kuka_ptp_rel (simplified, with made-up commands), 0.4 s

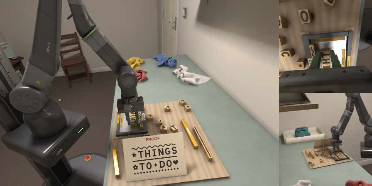R joints -34 39 109 0 31 97, 409 161 39, 0 0 -100, -89 -46 0, 27. Torso joints 432. Base. Camera 681 -294 519, -38 76 -53, 92 39 -9

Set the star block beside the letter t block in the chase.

PTP_REL {A1 -0.05, A2 0.11, A3 -0.09, A4 0.00, A5 -0.02, A6 0.05}
GRIP(42.4)
